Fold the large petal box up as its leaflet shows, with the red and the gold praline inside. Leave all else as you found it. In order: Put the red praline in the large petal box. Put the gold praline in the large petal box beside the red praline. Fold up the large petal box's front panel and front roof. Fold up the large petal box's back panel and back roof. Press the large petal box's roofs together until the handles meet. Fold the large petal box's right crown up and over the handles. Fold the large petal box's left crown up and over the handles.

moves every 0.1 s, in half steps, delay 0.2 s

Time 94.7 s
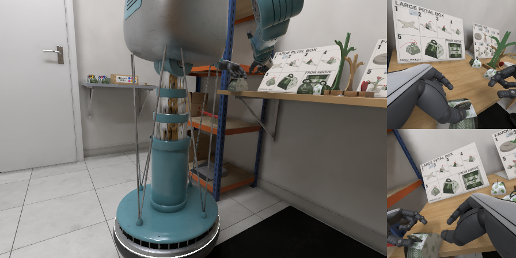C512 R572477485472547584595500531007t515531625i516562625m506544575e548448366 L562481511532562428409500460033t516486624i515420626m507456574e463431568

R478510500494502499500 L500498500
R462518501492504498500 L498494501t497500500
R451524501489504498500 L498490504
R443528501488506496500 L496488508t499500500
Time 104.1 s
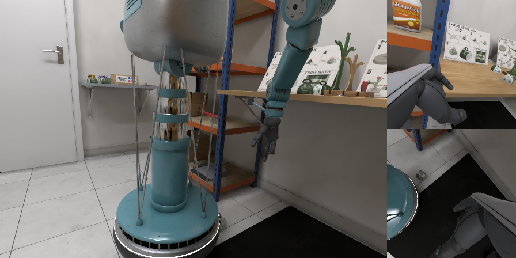C512 R564554417452578460560563549077t515488623i515606624m504556598e567445377 L511478528555557439426500433034t515487624i515420626m507456574e403419546

R473516474502492499500m500504503 L458568535
R475516476502494499500m500504503 L462564533
R481512479500494500500m500505503 L470548524
R487508487500496500500m501505503 L481532518
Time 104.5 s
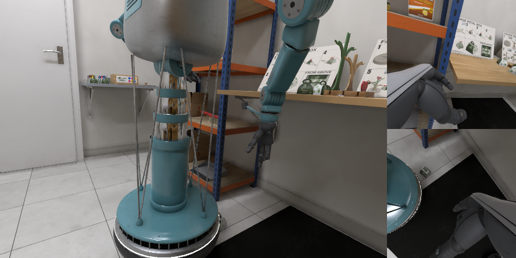C512 R558558411454578458558562553080t515488623i515606624m504561602e564446375 L501493535555557439426500433034t515487624i515420626m507456574e399427532

Rm501505503 L492516510
Rm501505503 L497506502
R500500500m500505503
Rm500505503
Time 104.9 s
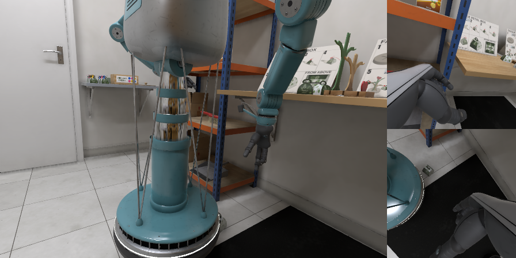C512 R556559408455578457557562554083t515488623i515606624m504567606e563446375 L497499538555557439426500433034t515487624i515420626m507456574e400430530

Rm500505502
R500504500m500505502 L500504500
R499510498m500506502e496512498 L500510500e502504511
R499518498m500506502e491522494 L500520500e503510515
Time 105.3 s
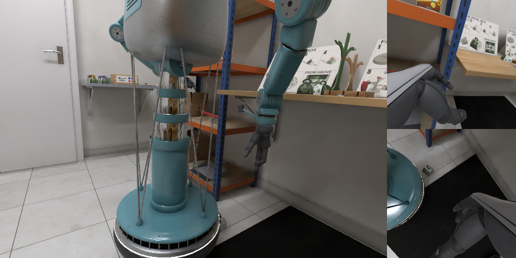C512 R556559408455578457557562554086t515488623i515606624m504573609e563446375 L497499538555557439426500433034t515487624i515420626m507456574e400430530

R500526500m500506502e493530493 L501528502e503518515
R500534500m500506502e495538496 L500534500e503524512
R498542501m500506502e493544497 L500540500498500501500e505530511
R498548501m500506501e494548502 L500548500e508536509
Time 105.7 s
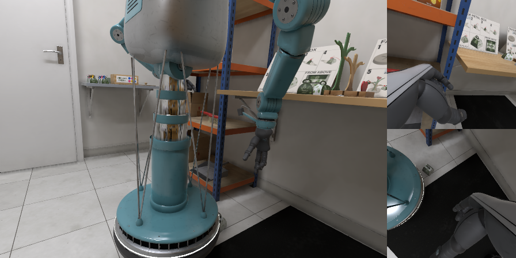C512 R555564408455578457556562554089t515488623i516606624m504579612e561452374 L497504538555557439426500433034t515487624i515420626m507456574e401434533

R499552498m500506501e493550504 L500552500e509540506
R500546500m500506501e496546501 L500546500e506536506
R500542500m500506501e497544499 L500542500e506534506
R500538500m501506501e501540497 L500538500e504532507
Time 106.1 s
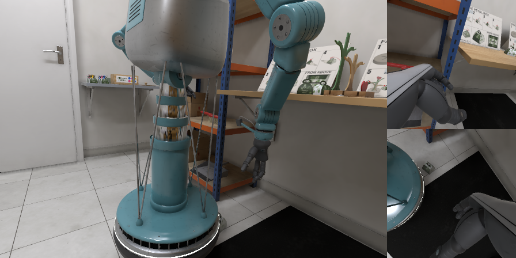C512 R555576408455578457556562554093t515488623i516606624m504587614e560463374 L497516538555557439426499433034t515487624i515420626m507456574e403442534

R499540498m501506501e501540497 L500540500e505532504
R501542497m500505501e499542498 L500542500e505534504
R500540500m500504501e499542498 L500540500e505534504
R500540500m500503501e500542500 L500542500e505534504
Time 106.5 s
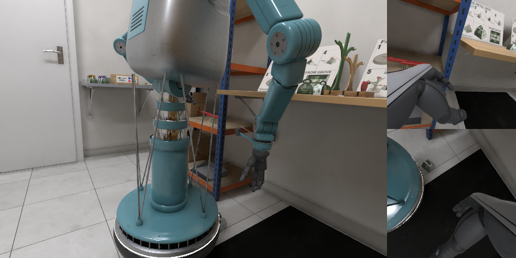C512 R555583408455578457556562554096t515488623i516606624m504594615e560472374 L497523538555557439426499433034t515487624i515420626m507456574e404449535

R500540500m500503501e500540500 L500540500e505534504
R500540500e500540500 L500540500e505532504
R500538500m500503501e502540499 L500538500e505532504
R500538500e502540499 L500538500501500502500e505532504
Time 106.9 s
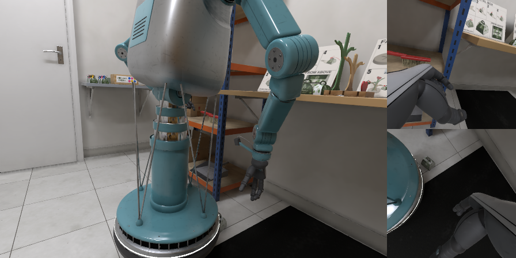C512 R555592408455578457556562554096t515488623i516606624m504597616e560480374 L497532538555557439426499433034t515487624i515420626m507456574e405456536

R500538500498500501500m500502501e502540499 L500538500e505532504
R500542500m500502501e501542502 L500542500e508536504
R499542498m500502501e500542500 L500542500e508536504
R499540498m500502501e502540499 L500540500e507534503
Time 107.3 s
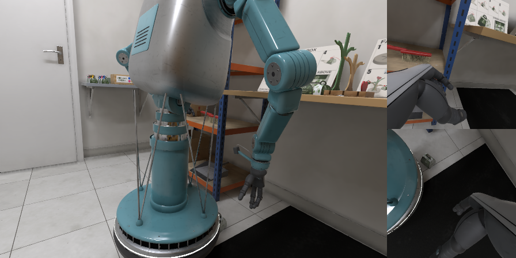C512 R555600408455578457556563554096t515488623i516606624m504600617e560489374 L497541538554558439426499433034t515487624i515420626m507456574e407463537

R500542500m500502501e502540499 L499540498e508534502
R501544502m501502501e501542502 L500544500e509536503
R498540501m501503501e502540499 L500540500e511534505
R500538500e502538499 L500540500e508534504
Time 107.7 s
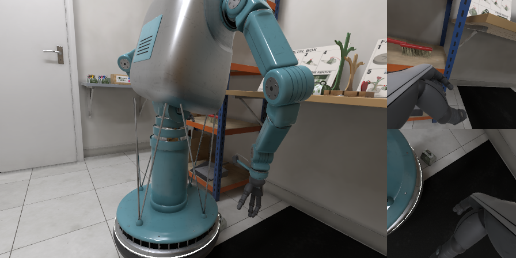C512 R555610408455578456556563554096t515488623i516606624m504602619e561498374 L497550538554558439426499433034t515487624i515420626m507456574e408471538

R502540499m500503501e500540500 L500540500e509534503
R500544500m500503500e498542501 L500544500e511536505
R500544500m500503500e498542501 L500544500e511536505
R500542500m500503500e500540500 L500542500e511536505
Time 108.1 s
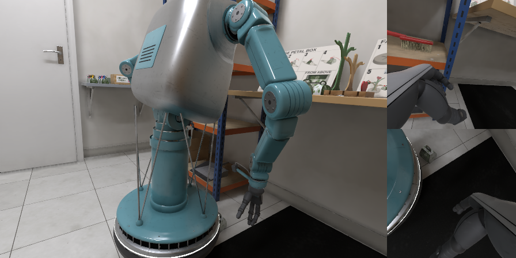C512 R555618408455578456556563554096t515488623i516606624m504605620e561507374 L497559538554558439426499433034t515487624i515420626m507456574e410478539

R501542502e499540503 L500540500e512534507
R499540503e498538501 L500538500e512532507
R500540500502500499500m501502501e498538501 L500540500e512534507
R500540500e497538499 L500538500e512532507
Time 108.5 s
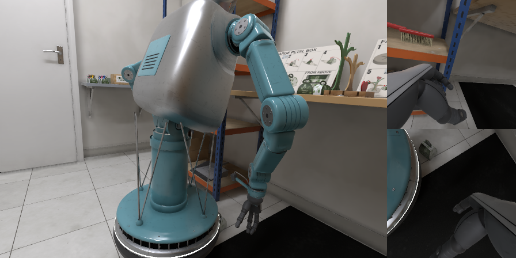C512 R555628408455578456556563554096t515488623i516606624m504608620e561516374 L497568538554558439426499433034t515487624i515420626m507456574e412485540

R501534502e498536497 L503534501e510528508
R502526503m500502500e497530495 L503526501e508522509
R503518501m500502500e493520497 L500516500e506514508
R503510501m500502500e493510500 L498508501501502497500e504506507
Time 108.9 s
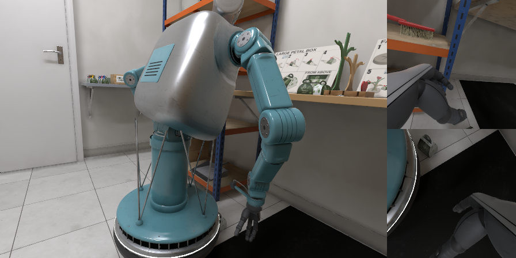C512 R555635408455578457556562554096t515488623i516605624m504610621e560523374 L497575538554558439426499433034t515487624i515420626m507456574e415491542

Rm500502500 L500504500e502504503
L500502500500500500500e503504505
Rm500502500
hold
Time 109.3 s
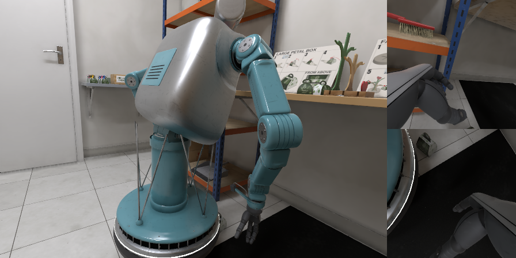C512 R556637409455578457556562554096t515488623i515605624m504613621e559525374 L497577538555557439425500433034t515487624i515420626m507456574e415492543

hold
R500502500502498499500m500502500
R507506507e490504507
R517512518505496497500e481512515
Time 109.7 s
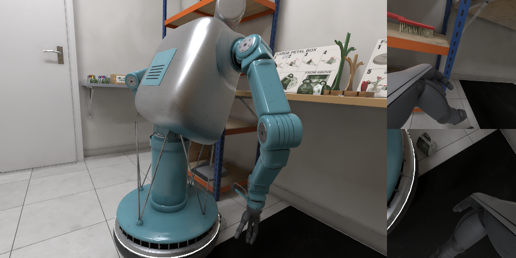C512 R556637409455579457556562555096t515488623i515605624m504614621e559525374 L497577538555557439426500433034t515487624i515420626m507456574e415492543

R526520528507492493500m500502500e469522523 L500502500
R531526530509490492500e459528532
R532530527507490493500e450530540
R524532518506490491500m500502500e444530549
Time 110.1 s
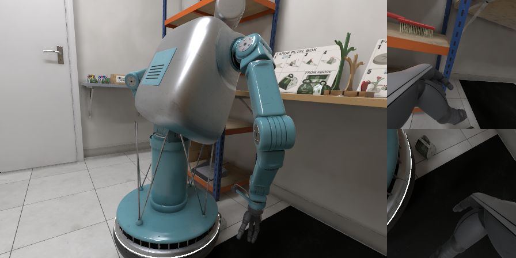C512 R560640413460582459556558560096t515488623i515605624m504617621e553529378 L497577538555557439426500433034t515487624i515420626m507456574e415492543

R509536503504490492500e439528552
R492534491501490494500e438522555
R475532483499492498500m500502500e442518553
R461528480498494501500e448512549
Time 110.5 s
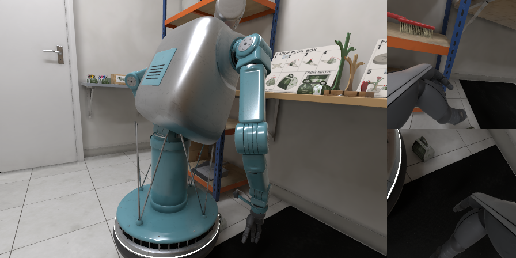C512 R564648416467585460554552566096t515488623i515605624m504619621e541534389 L497577538555557439426500433034t515487624i515420626m507456574e415492543

R453524480497494502500e455508541
R457516485m500502500e466504532
R470510491498498501500e480502520
R488504496e492502510
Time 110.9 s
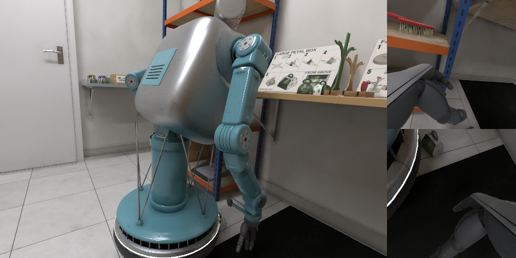C512 R556653411468584457551554567096t515488623i515605624m504621621e532536398 L497577538555557439426500433034t515487624i515420626m507456574e415492543

Rm500502500
hold
R500500500m500502500
Rm500502500
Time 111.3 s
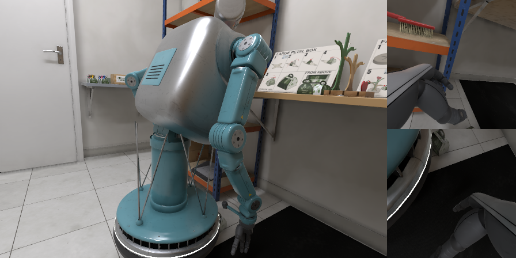C512 R553654411468584457551554567096t515488623i515605624m504624621e531536399 L497577538555557439426500433034t515487624i515420626m507456574e415492543

Rm500502500 B500500504
Rm500502499 B500500512
Rm500503499 B499500522
B499500531
B499501540
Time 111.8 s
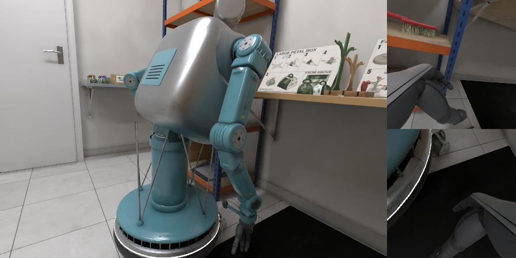C512 R554654413469584456548554569096t515488623i515605624m504627620e532536401 L494577539557557441428500431034t515487624i515420626m507456574e412492540

B500501549
B499500556
B499500562
B499501568
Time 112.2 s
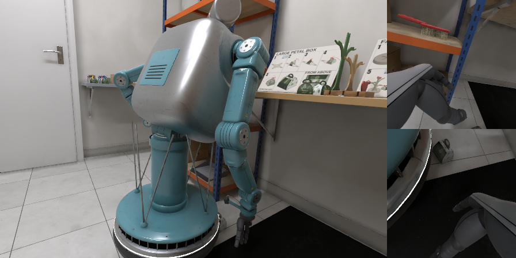C512 R558654425476584451537554575096t515488623i515605624m504629620e538536409 L480577540565557450439500421034t515487624i515420626m507456574e398492529

B499501572
B498500575
B498500577
B499501578
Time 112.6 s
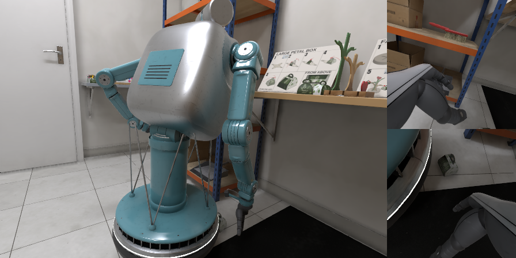C512 R561654442487584447520554582096t515488623i515605624m504629620e544536423 L459577537574557466458500409034t515487624i515420626m507456574e382492509

B499501577
B499500575
B499500572
B499501568
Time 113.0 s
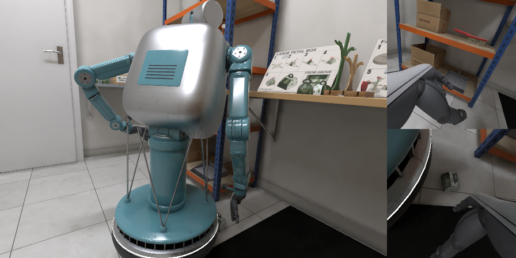C512 R559654462500584446500554584096t515488623i515605624m504629620e548536439 L437577529580557484481500402034t515487624i515420626m507456574e369492484

B499501563
B499500556
B499500548
B499500540
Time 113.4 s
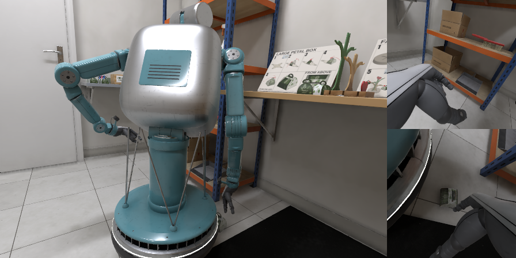C512 R554654478512584447482554582096t515488623i515605624m504629620e548536452 L420577518582557502503500400034t515487624i515420626m507456574e364492461

B499500532
B499500522
B500501512
hold
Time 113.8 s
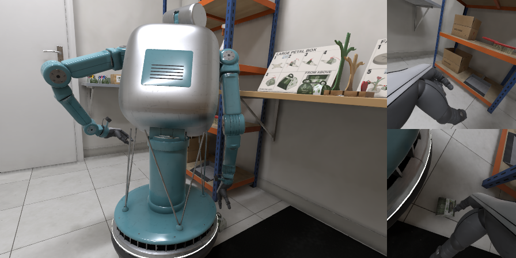C512 R550654484517584448474554580096t515488623i515605624m504629620e547536459 L414577512581557509512500401034t515487624i515420626m507456574e363492449

hold
hold
hold
R499502498
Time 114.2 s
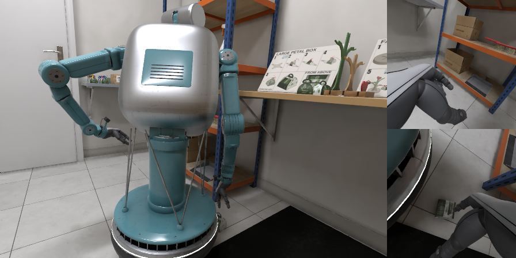C512 R550654485517584449474554580096t515488623i515605624m504629620e546536460 L414577512581557509512500401034t515487624i515420626m507456574e362492448

R499506498
R498512497
R497516495
R496518493503498501500
R495518496
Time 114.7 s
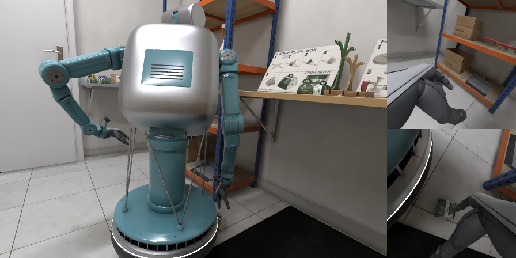C512 R550656484517584449474554580096t515488623i515605624m504629620e546537462 L414577512581557509512500401034t515487624i515420626m507456574e362492448

R498514497
R499508498
hold
hold
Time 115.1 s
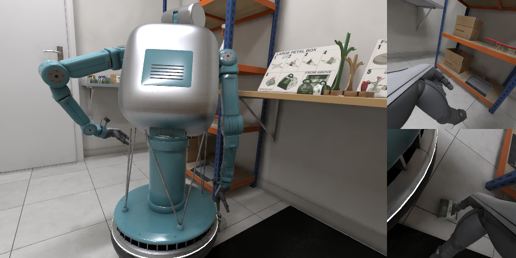C512 R549659483517585450473553580096t515488623i515605624m504629620e547538465 L414577512581557509512500401034t515487624i515420626m507456574e362492448

R499500498
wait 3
R500502500
R500506500
R500508500
R500512500
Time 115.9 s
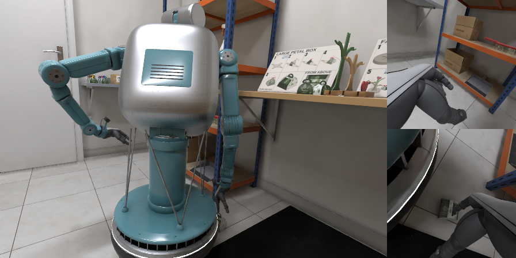C512 R549660483517585450473553580096t515488623i515605624m504629620e547539466 L414577512581557509512500401034t515487624i515420626m507456574e362492448

R500514500
R500514500
R498514501
R498514501
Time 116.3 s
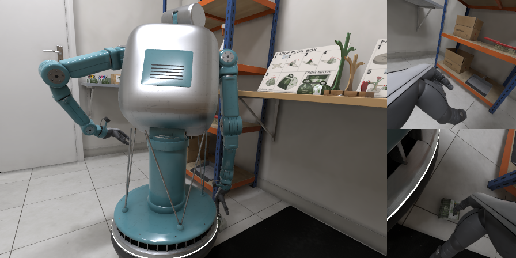C512 R549663483517585450473553580096t515488623i515605624m504629620e547540470 L414577512581557509512500401034t515487624i515420626m507456574e362492448

R498514501
R500512500
R502510499
R503506501
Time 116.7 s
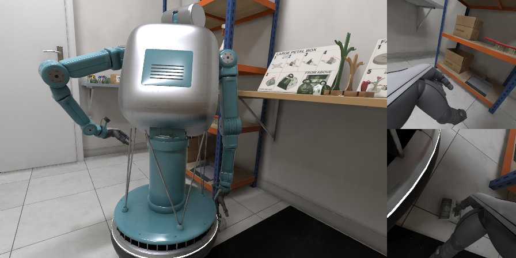C512 R549666483517585450473553581096t515488623i515605624m504629620e547541477 L414577512581557509512500401034t515487624i515420626m507456574e362492448

hold
hold
Rm500499501
hold
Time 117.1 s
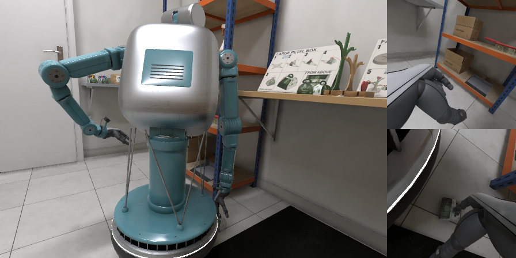C512 R549666483517585450473553581096t515488623i515605624m504628620e548542479 L414577512581557509512500401034t515487624i515420626m507456574e362492448

Rm500493503
hold
Rm500494503
hold
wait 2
